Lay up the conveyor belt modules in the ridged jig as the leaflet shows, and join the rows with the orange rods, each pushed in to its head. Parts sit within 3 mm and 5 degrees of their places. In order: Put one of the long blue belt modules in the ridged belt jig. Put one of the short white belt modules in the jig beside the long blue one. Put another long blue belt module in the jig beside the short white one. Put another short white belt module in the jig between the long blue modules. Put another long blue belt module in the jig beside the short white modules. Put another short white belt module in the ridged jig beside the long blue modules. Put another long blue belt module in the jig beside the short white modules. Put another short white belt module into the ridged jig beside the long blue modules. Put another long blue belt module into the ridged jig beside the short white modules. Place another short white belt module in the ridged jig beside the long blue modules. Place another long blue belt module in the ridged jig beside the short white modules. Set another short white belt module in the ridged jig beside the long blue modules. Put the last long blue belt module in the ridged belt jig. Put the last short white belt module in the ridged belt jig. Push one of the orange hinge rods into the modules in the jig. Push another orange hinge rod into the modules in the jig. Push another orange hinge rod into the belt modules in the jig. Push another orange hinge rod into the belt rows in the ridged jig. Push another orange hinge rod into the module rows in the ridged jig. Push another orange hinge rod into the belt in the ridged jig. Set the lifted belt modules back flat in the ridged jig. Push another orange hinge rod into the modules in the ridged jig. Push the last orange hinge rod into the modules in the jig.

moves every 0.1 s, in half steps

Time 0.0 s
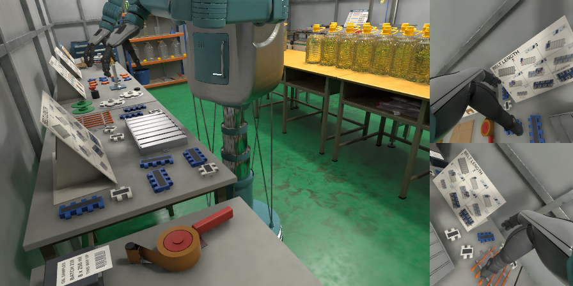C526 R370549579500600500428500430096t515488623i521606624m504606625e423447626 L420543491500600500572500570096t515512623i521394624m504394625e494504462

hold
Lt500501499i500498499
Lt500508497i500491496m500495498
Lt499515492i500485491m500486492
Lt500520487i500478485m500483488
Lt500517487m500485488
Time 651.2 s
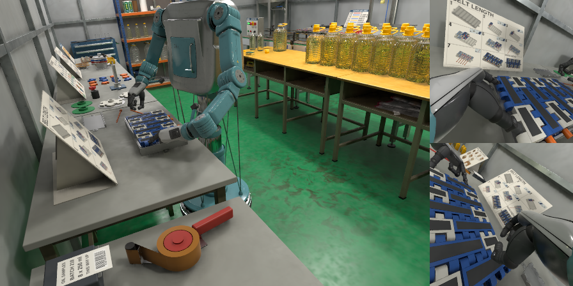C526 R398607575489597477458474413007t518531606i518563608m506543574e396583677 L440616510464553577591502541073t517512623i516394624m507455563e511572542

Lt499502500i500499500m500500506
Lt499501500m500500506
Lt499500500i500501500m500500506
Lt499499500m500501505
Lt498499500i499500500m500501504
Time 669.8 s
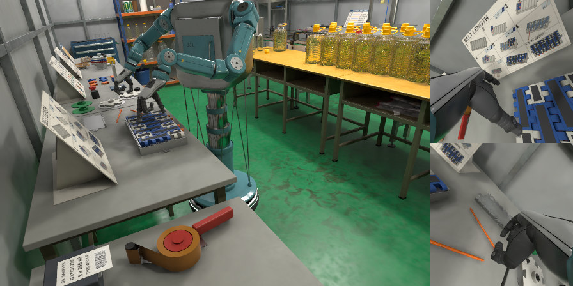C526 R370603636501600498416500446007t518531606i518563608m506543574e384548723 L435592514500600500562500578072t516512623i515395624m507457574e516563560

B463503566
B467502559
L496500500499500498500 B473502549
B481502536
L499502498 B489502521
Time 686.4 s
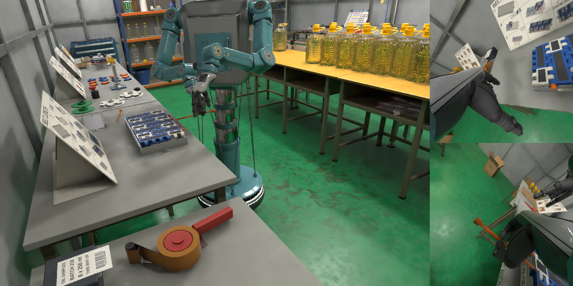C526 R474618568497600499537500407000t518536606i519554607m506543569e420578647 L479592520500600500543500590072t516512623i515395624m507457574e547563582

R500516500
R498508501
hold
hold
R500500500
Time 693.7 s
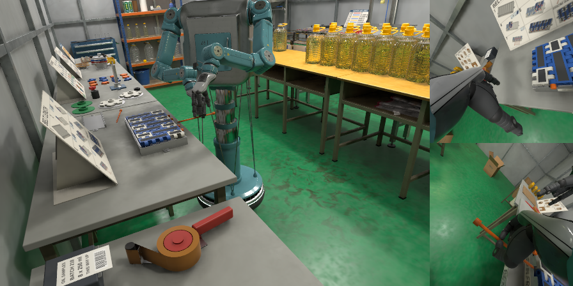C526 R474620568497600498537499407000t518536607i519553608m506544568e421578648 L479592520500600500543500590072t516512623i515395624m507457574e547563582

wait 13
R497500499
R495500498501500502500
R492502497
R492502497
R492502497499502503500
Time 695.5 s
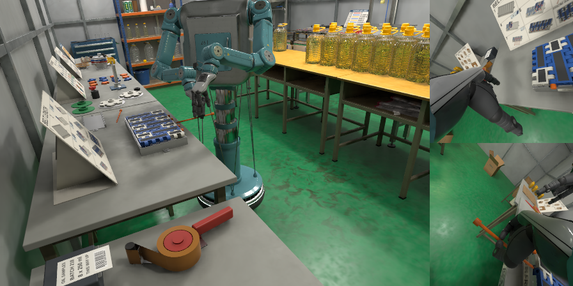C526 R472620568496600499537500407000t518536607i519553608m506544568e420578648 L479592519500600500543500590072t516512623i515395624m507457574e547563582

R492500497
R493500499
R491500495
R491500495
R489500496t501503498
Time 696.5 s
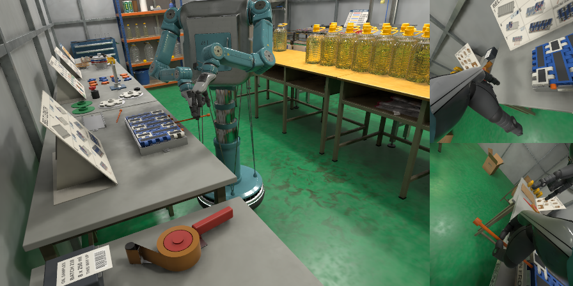C526 R467620565495600498536500407000t518536607i519553608m506544568e418577647 L479592519500600500543500590072t516512623i515395624m507457574e547563582

hold
R500500500
hold
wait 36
R492500497
R482500493
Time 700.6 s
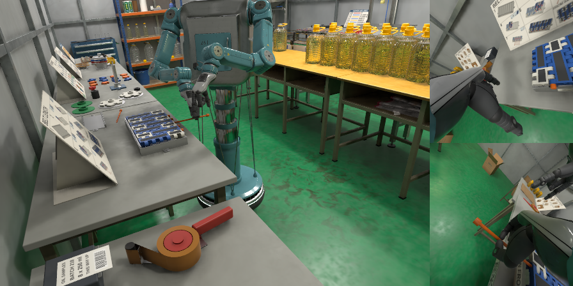C526 R466620565495600498536500407000t518536607i519553608m506544568e417577647 L479592520500600500543500590072t516512623i515395624m507457574e547563582

R469500485
R461500480
R454500479
R452500480
R454498479
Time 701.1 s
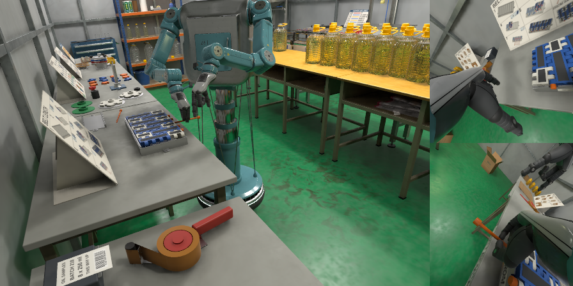C526 R454620560495600498536500407000t518536607i519553608m506544568e413574646 L479592520500600500543500590072t516512623i515395624m507457574e547563582

R458500479
R468500486
R478500490
hold
R497500499
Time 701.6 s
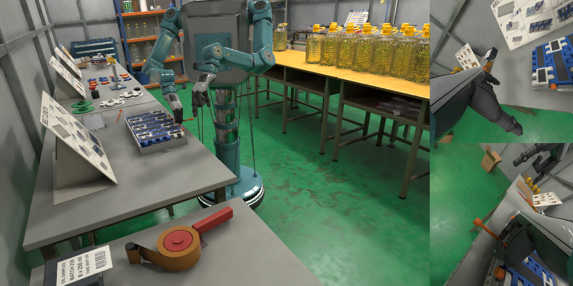C526 R448621557495600498536500407000t518536607i519553608m506544568e410572645 L479592520500600500543500590072t516512623i515395624m507457574e547563582

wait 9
Rt500502499
Rt500501500i500499500
Rt500499500i500501500
Rt500499500
Rt500498500i500502500
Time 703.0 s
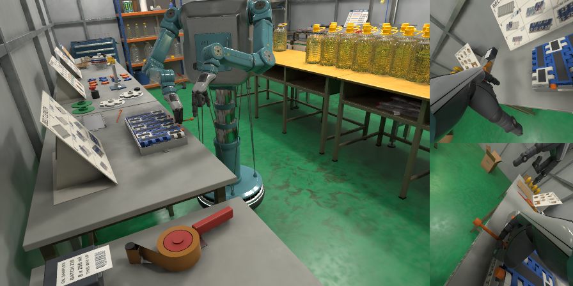C526 R448620557495600498536500407000t518535607i519554608m506544568e410572645 L479592520500600500543500590072t516512623i515395624m507457574e547563582

Rt500497500i499503500
Rt500495501i499505500
Rt500493499i499510499m500500502
Rt500496499
Rt500499499m500500502
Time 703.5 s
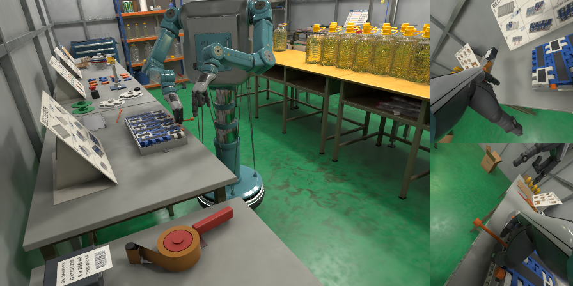C526 R448620557495600498536500407011t518528606i518563608m506544569e410572645 L479592520500600500543500590072t516512623i515395624m507457574e547563582

Rm500499505
R500492500
R501480502
R514472511504498500500
R532472523512496502500
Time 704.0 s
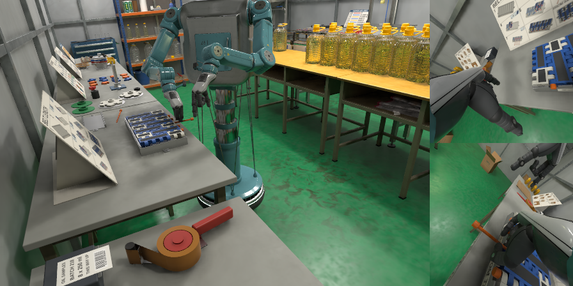C526 R448618557495600499536500407010t518529606i518565607m506543574e409571645 L479592519500600500543500590072t516512623i515395624m507457574e547563582

R554480540516496502500
R569492553520494502500
R566508552519494503500
R553520542514496503500
R533528525509498500500
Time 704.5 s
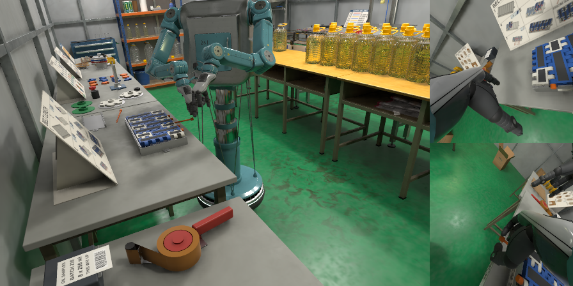C526 R464616570493599514540516410010t518529606i518566607m506543574e415573643 L479592520500600500543500590072t516512623i515395624m507457574e547563582

R513528510
R495518498
R483508492
R473502488
R470500487
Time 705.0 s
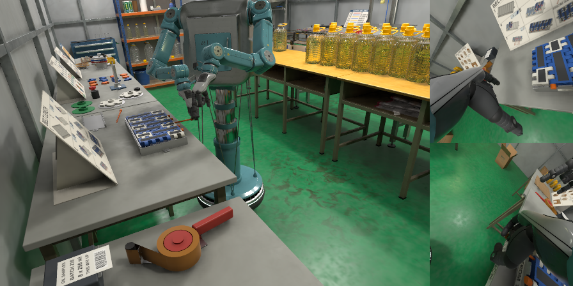C526 R463620570493599516541517410010t518529606i518565607m506543574e415574644 L479592520500600500543500590072t516512623i515395624m507457574e547563582

R469500485
R469500485
R468500486
R468500488
R469498485
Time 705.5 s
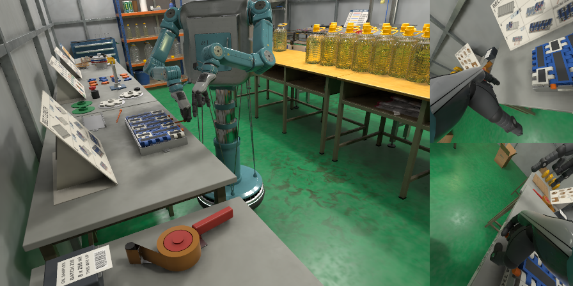C526 R455620566493599516541517410010t518529606i518565607m506543574e412572643 L479592520500600500543500590072t516512623i515395624m507457574e547563582

R469500485
R470500487
R470500487
R473500488
R478500490
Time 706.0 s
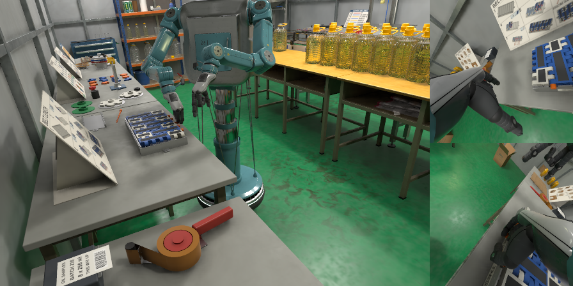C526 R447620563493599516541517410010t518529606i518566607m506543574e410569642 L479592520500600500543500590072t516512623i515395624m507457574e547563582

R486500493
R491500495
hold
hold
R500500500
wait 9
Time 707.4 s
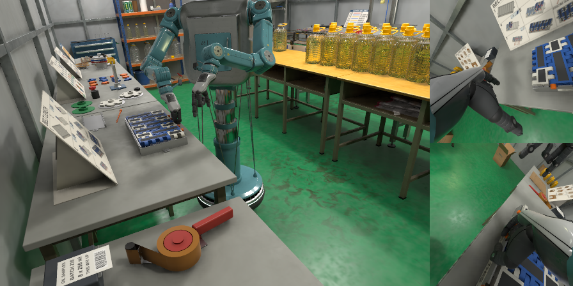C526 R445620562493599515541517410010t518529606i518566607m506543574e409569641 L479592520500600500543500590072t516512623i515395624m507457574e547563582

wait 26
R500498500
R500486500t500501500e491490495
R496470502t500502499i500498499m500500498
R479458516500494500500t499500500i499500500m500500501
R455456533500486500500t500502500i500498500m500500499
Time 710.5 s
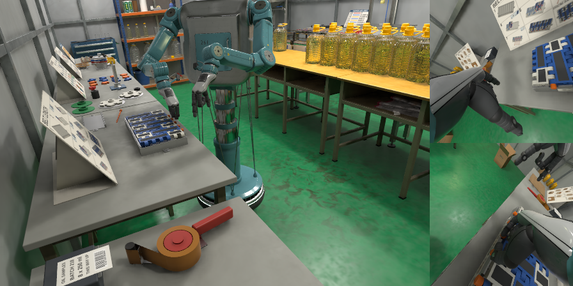C526 R442614564493599515544517412009t518530606i518565607m506543573e406567642 L479592519500600500543500590072t516512623i515395624m507457574e547563582

R434468548497476499500m500500498
R423486558497466497500m500500497
R418496562498462496500i500499500m500500502
R416500563498462496500i500499500m500500502
R415500561498462494500m500501503
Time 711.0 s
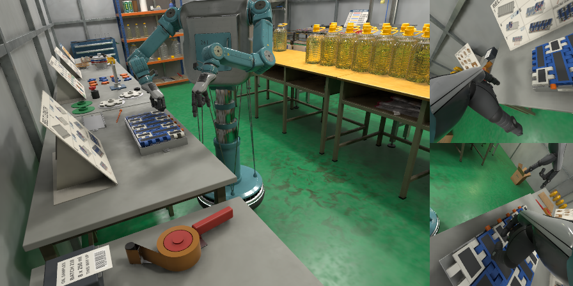C526 R421610579491599509569513429006t518532606i518563607m506543573e389561657 L479592519500600500543500590072t516512623i515395624m507457574e547563582

R415500561498462494500t500501500i500498500m500501500
R417502560498462496500t500499500i500500501m500500501
R417502560498460496500
R416502563500460496500t500499500
R415500561500462496500
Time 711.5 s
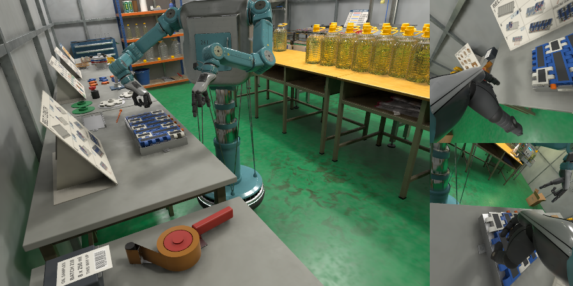C526 R398611596493600504590508458007t518531606i518563608m507543574e380554670 L479592520500600500543500590072t516512623i515395624m507457574e547563582

R417500560500462496500
R417500560500462496500
R415502561500462496500
R415502561500460496500
R417502560500460496500
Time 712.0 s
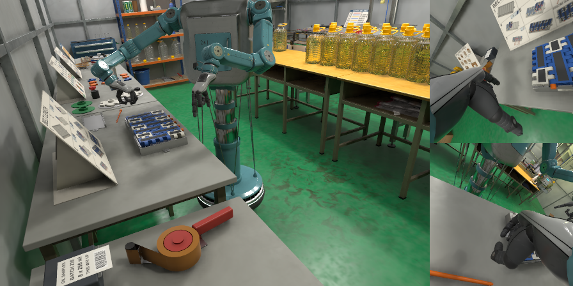C526 R376611612497600501600503492007t518531606i518563608m507543574e377549674 L479592520500600500543500590072t516512623i515395624m507457574e547563582

R419502559500462496500
R422510556501468497500
R430518550502474499500
R450530535503482501500
R469540520
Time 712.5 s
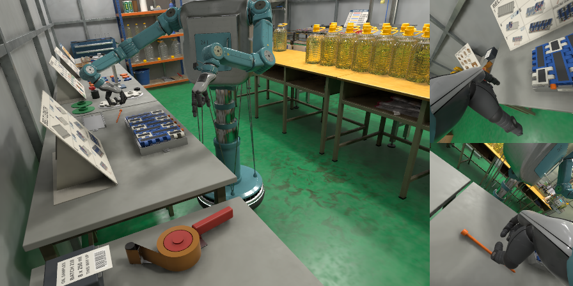C526 R359615625500600501599500515007t518531606i518563608m507543574e376547669 L479592520500600500543500590072t516512623i515395624m507457574e547563582

R486536508
R494528502
R500516500
R500508500
hold
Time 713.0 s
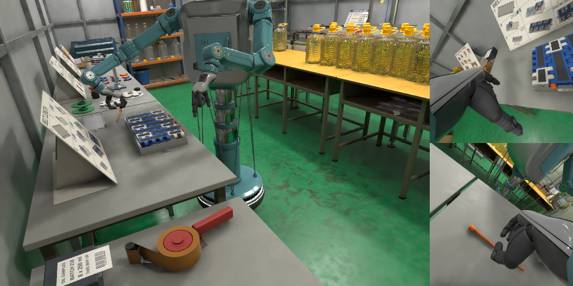C526 R358621626499600502599500516007t518531606i518563608m507543574e378549666 L479592520500600500543500590072t516512623i515395624m507457574e547563582

R499502498
hold
hold
hold
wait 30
R501512502
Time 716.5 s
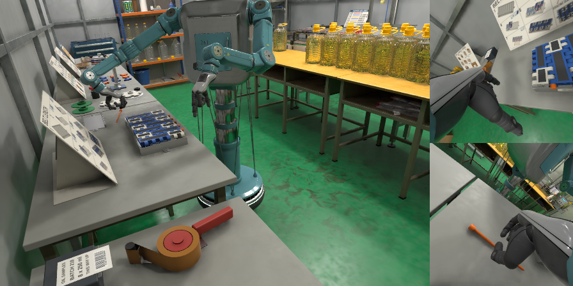C526 R358621625499600502599501516007t518531606i518563608m507543574e378549665 L479592520500600500543500590072t516512623i515395624m507457574e547563582

R503524503499498498500
R503530501
R500528500
R500522500
R500514500
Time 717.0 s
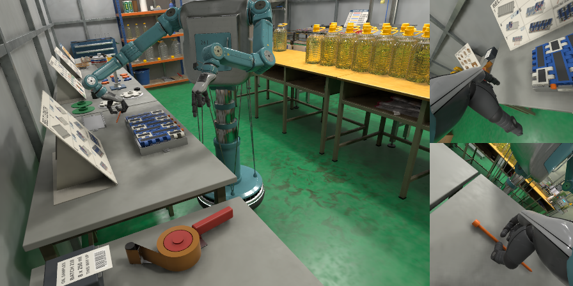C526 R358627626500600501599500516007t518531606i518563608m507543574e381552660 L479592519500600500543500590072t516512623i515395624m507457574e547563582

R500506500
hold
hold
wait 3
R500502500
R500504500
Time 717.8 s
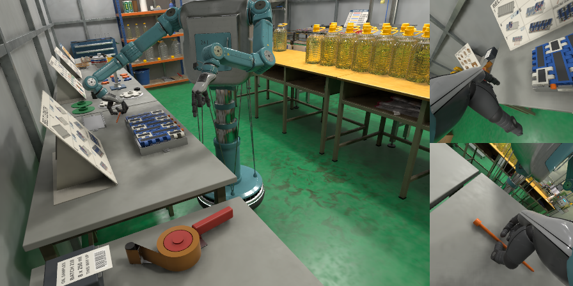C526 R358629626500600501599500516007t518531606i518563608m507543574e381552660 L479592520500600500543500590072t516512623i515395624m507457574e547563582

R499506498500502500500
R499506498
R500506500
R500506500
R500506500
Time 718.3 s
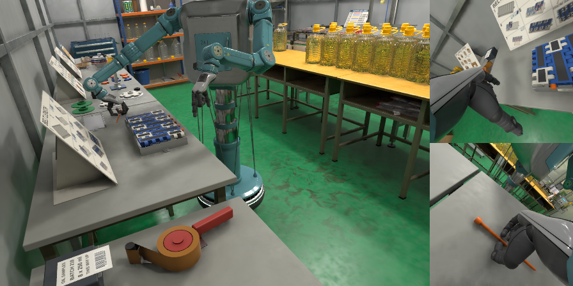C526 R358630626500600501599500516007t518531606i518563608m507543574e382552657 L479592520500600500543500590072t516512623i515395624m507457574e547563582

hold
R500500500
hold
Ri500499500
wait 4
Ri500501500
hold
Rt499504500i500496500
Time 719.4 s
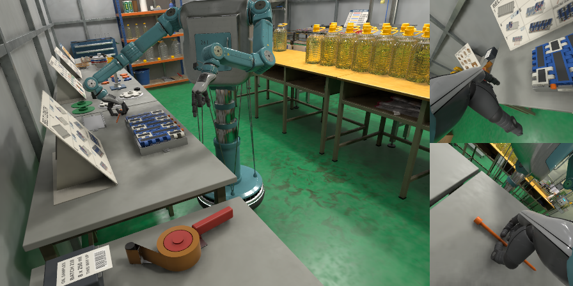C526 R358630626500600501599500516007t518531606i518562608m507543574e382552657 L479592520500600500543500590072t516512623i515395624m507457574e547563582

Rt500505500
Ri501495500
Ri500495500
Ri501495500
Rt500501500i501495500
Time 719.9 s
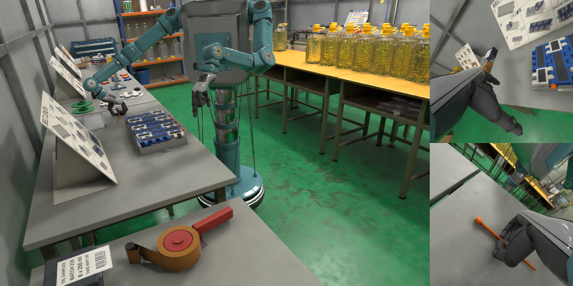C526 R358630626500600501599500516000t518536606i519556608m507543574e382552657 L479592520500600500543500590072t516512623i515395624m507457574e547563582

Rt499500500i500500499
Rt500500499i500499499m500500499
Rm500500497
Rt500501499i500497499
R500500500m500500497
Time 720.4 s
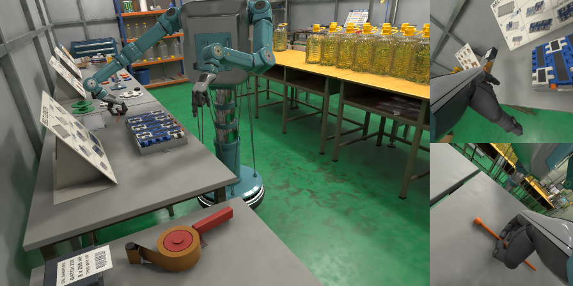C526 R358630626500600501599500516000t518535606i519554607m507543572e382552657 L479592520500600500543500590072t516512623i515395624m507457574e547563582

Rm500500497
Rt500502499m500500497
Ri500499500
hold
Rm500501499
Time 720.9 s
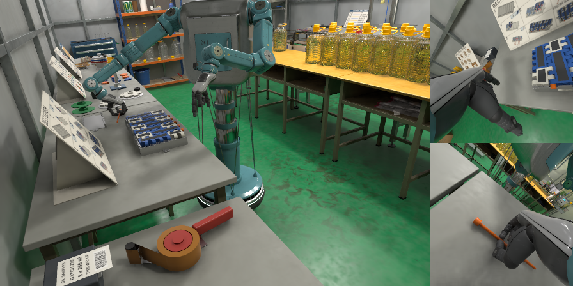C526 R358630626500600501599500516000t518536606i519554608m507543569e382552657 L479592520500600500543500590072t516512623i515395624m507457574e547563582

hold
hold
hold
hold
hold
R500492500
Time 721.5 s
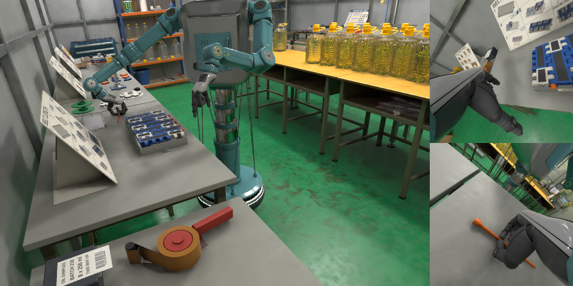C526 R358630626500600501599500516000t518536606i519554608m507544568e382552657 L479592520500600500543500590072t516512623i515395624m507457574e547563582

R500482500
R498468501
R500458500
R500452500502500499500
R500454500
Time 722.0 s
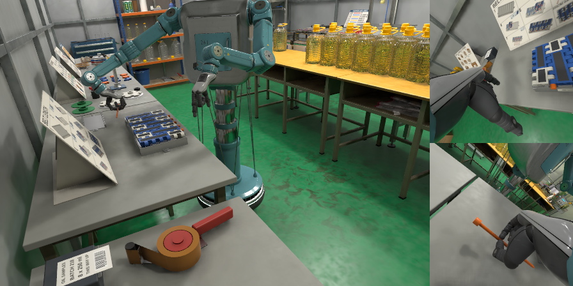C526 R358621626500600502599500516000t517536606i519554608m507544568e379550665 L479592520500600500543500590072t516512623i515395624m507457574e547563582

R500464500
R500476500
hold
hold
hold
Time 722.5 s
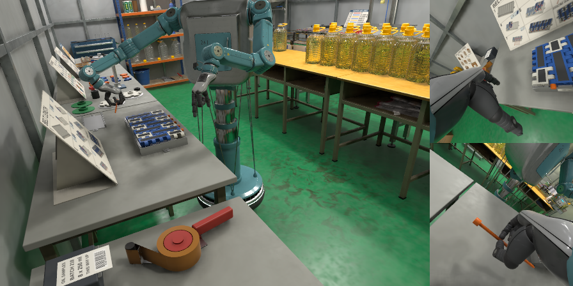C526 R358616626500600502599500516000t517536606i519554608m507544568e377548668 L479592520500600500543500590072t516512623i515395624m507457574e547563582

hold
hold
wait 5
Rt501502500i500498499
hold
hold
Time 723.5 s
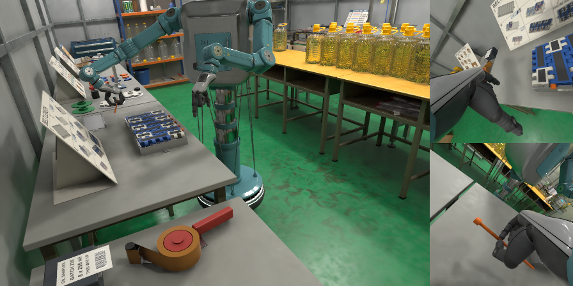C526 R358616626500600502599500516000t518536606i519554608m507544568e377548668 L479592520500600500543500590072t516512623i515395624m507457574e547563582

hold
hold
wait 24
R504486500
R512474497500502500500
R540474491498508501500
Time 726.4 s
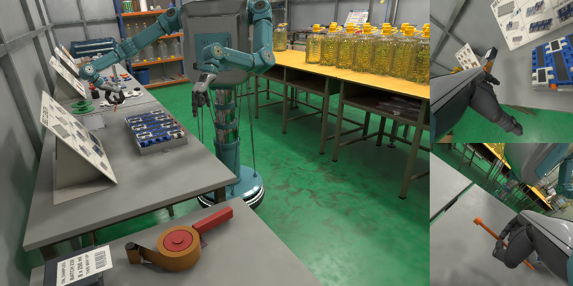C526 R359613625500600502599500515000t518536606i519554608m507544568e376547670 L479592519500600500543500590072t516512623i515395624m507457574e547563582

R570482485498516501500
R586488482499526498500
R592494480499536498500e496498552
R592498480499540498500e496494550
R592500480499540498500
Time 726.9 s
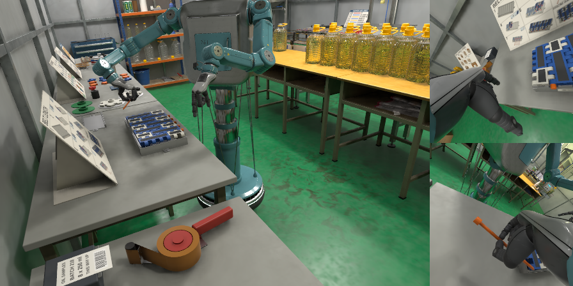C526 R381610621499600502599501490000t518536606i519554608m507544568e375547684 L479592519500600500543500590072t516512623i515395624m507457574e547563582

R592500480497540497500
R591500478497540497500
R592500480497540499500
R592502480497540499500
R592502480497538499500
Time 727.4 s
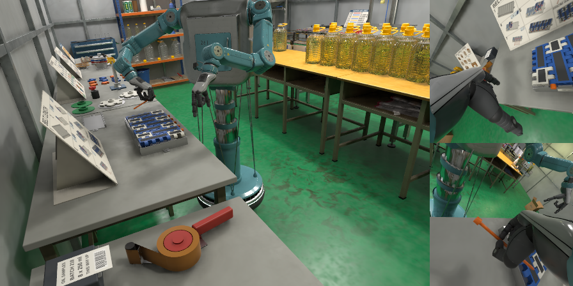C526 R405610615500600501589501455000t518536606i519554608m507544568e376547692 L479592520500600500543500590072t516512623i515395624m507457574e547563582

R591502478497538499500
R593500477497540499500
R593500479500540500500
R592498480498538501500
R592500480497538499500
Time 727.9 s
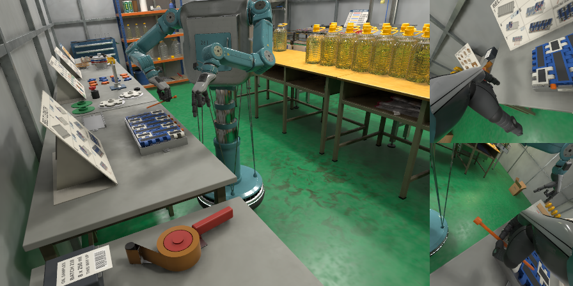C526 R429610609499600500568501427000t518536606i519554608m507544568e381557690 L479592519500600500543500590072t516512623i515395624m507457574e547563582

R592502480497540499500
R589502479498540501500
R586506478498536501500
R581514480500530500500
R560528487501518502500
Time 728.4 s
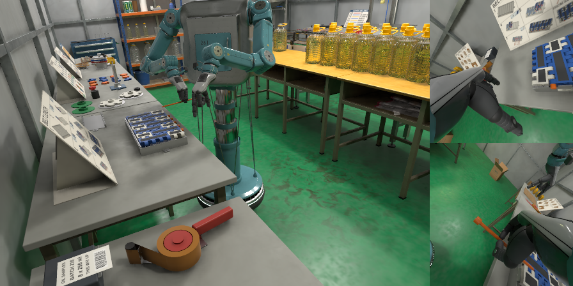C526 R453612604499600500541500409000t518536606i519554608m507544568e400577683 L479592519500600500543500590072t516512623i515395624m507457574e547563582

R536538493499508503500
R515536495498504501500
R504528500
R500516500
R500508500
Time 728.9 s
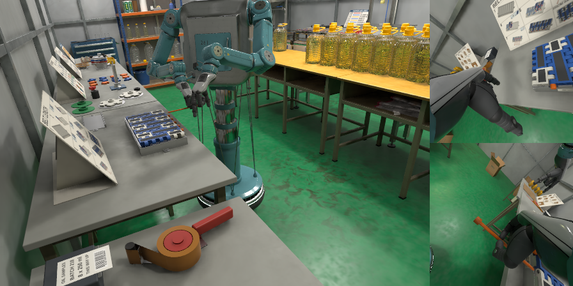C526 R458620603499600499537500407000t518536606i519554608m507544568e406581683 L479592520500600500543500590072t516512623i515395624m507457574e547563582

hold
hold
hold
hold
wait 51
R497500497500498500500
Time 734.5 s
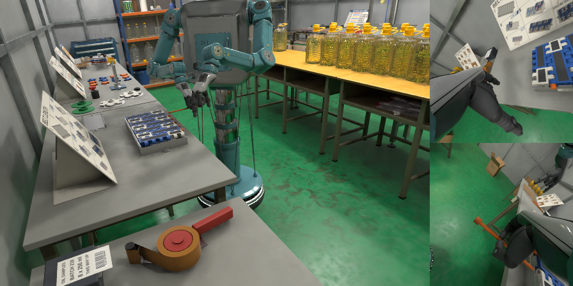C526 R458620603499600499537500407000t518536606i519554608m507544568e406581683 L479592520500600500543500590072t516512623i515395624m507457574e547563582

R492502497
R492502497499498503500
R492500497499498503500
R492500497499496503500
R492500497
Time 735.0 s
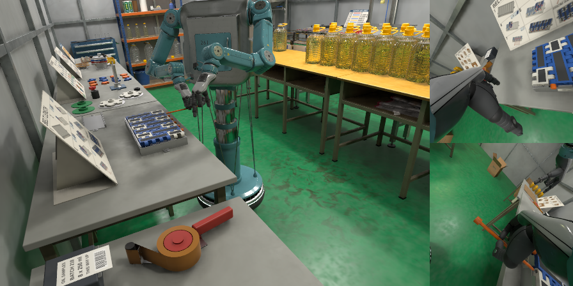C526 R456620602497600498539500408000t518536606i519554608m507544568e405580683 L479592520500600500543500590072t516512623i515395624m507457574e547563582

R492502497499498503500
R490500498
R490500498
R491500495
R491500495
